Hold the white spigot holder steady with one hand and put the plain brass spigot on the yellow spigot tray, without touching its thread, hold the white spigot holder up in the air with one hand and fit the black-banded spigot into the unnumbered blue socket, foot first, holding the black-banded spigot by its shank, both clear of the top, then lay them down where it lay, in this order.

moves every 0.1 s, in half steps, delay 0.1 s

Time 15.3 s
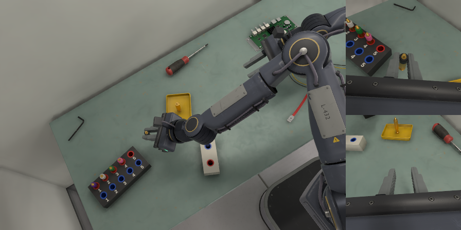C566 R529716379419555479475500597030e652664400 L449719333422557524529500596015e558646346

L598504568500538500500e574512512
L597504564500538500500e572514509
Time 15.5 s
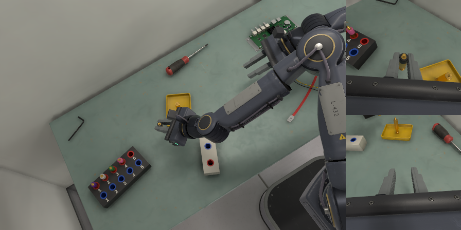C566 R529716379419555479475500597030e652664400 L459719341426558534542501591015e566647347

L598506565502538499500e570510505
L598506565502538499500e566508501
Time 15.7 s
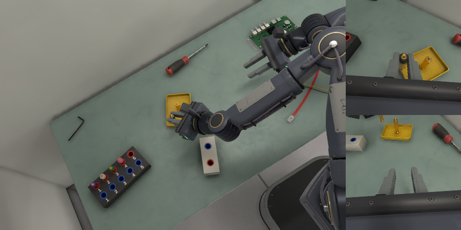C566 R529716379419555479475500597030e652664400 L469720347431557544554500584015e573649348

L601506566500538500500e565508497
L599506563500538500500e562508496
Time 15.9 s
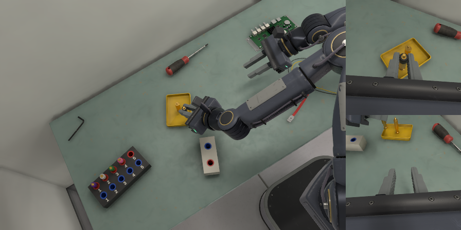C566 R529716379419555479475500597030e652664400 L480721355438557553565500576015e581649347

L581518552500532500500e547518498
L564532542500524500500e532532500
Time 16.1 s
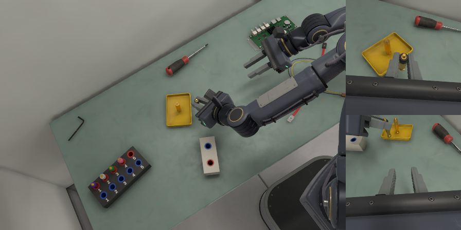C566 R529716379419555479475500597030e652664400 L489722360445557560574501567015e586651347

L536538523500514500500e518536503
L514532508
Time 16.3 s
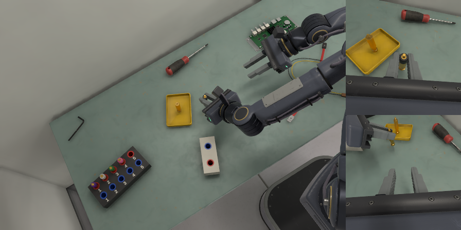C566 R529716379419555479475500597030e652664400 L494726364448557563578501563015e589655347

L502518499
hold
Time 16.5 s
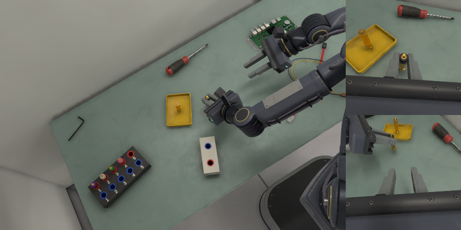C566 R529716379419555479475500597030e652664400 L494729364449558564578501563015e589657348

hold
L501498497
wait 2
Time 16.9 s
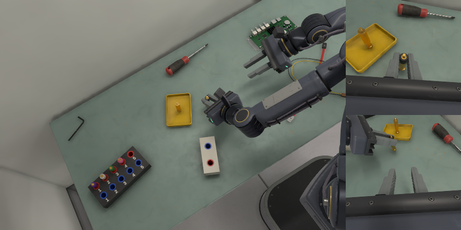C566 R529716379419555479475500597030e652664400 L494729364448558563578501563015e589657348

L499500498
L498500497
hold
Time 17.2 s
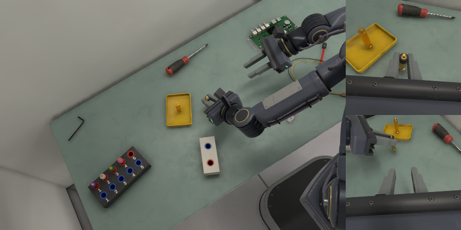C566 R529716379419555479475500597030e652664400 L494729364448558563578501563015e588657348

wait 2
L502500499
L500504500
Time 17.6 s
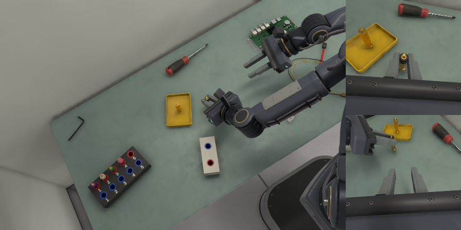C566 R529716379419555479475500597030e652664400 L494729363448558563578501563015e588657348

L500508500501500497500
L501508497
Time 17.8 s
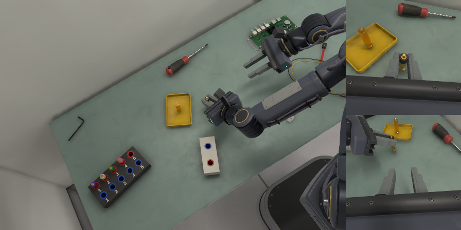C566 R529716379419555479475500597030e652664400 L494730364448558563578501563015e588657348

L501506497500500500519
hold
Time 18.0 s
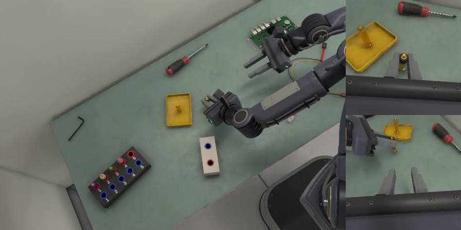C566 R529716379419555479475500597030e652664400 L494731364449558564578500563015e588658348

L501500497500500500500
hold
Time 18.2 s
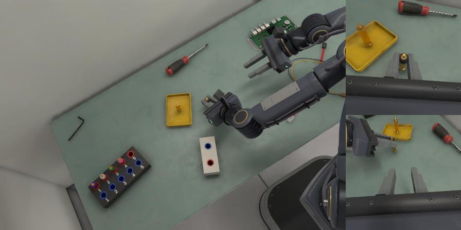C566 R529716379419555479475500597030e652664400 L494731364449558563578500563015e588658348

hold
hold
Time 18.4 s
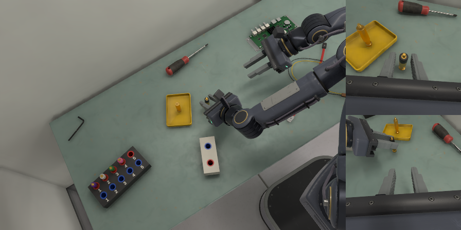C566 R529716379419555479475500597030e652664400 L494731364449558563578500563034e587658348

hold
hold
L504478495
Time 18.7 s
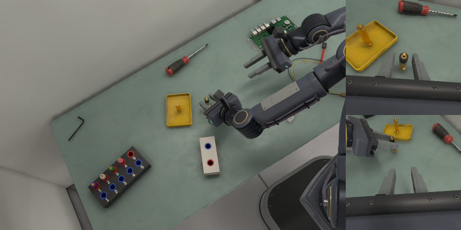C566 R529716379419555479475500597030e652664400 L494731363449558563578500563034e587658348

R498500497 L507456489500502500538e510466494
R483500487 L510436473500504500500e501452490
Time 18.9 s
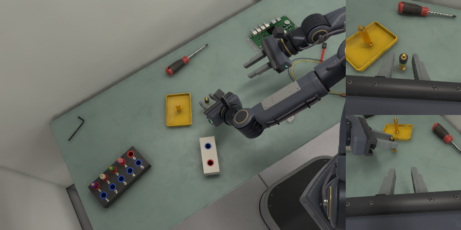C566 R529716379419555479475500597030e652664400 L494727363449558564578500562034e588654347

R463502476 L508434454499510498500e487450494
R437504460 L502458427497522499500e443478505
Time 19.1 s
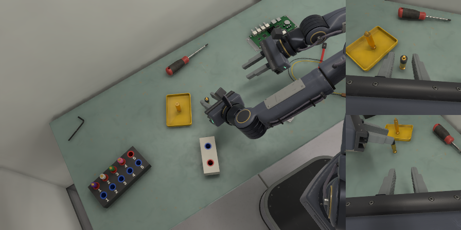C566 R526717377419555479475500597030e647663400 L495720359451558565580500560039e588649346

R420508450 L498490402497532499500e393514516
R415506445 L497508391496536498500e355538510
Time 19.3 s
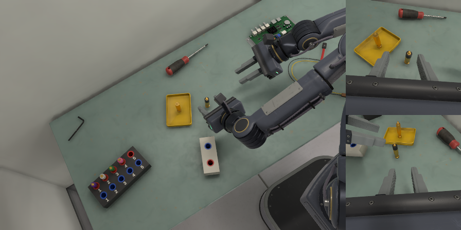C566 R517718372419555479475500597030e638661398 L495718349459560569586501551068e578650348

R420506450 L498510385496538498500e332530494
R440504461 L499510383498538497500e312508468
